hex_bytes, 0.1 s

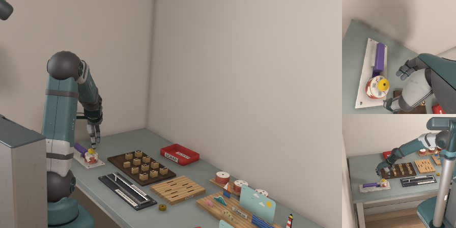R -263 695 1576, 11 99 -6, -7 7 99, 58, tips 15 10 124, 21 83 125, 4 84 125. Camera 1589, 3 33 95, 100 -8 0

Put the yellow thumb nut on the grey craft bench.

7FD7FB8077D584687F63C800800800800800800800800800
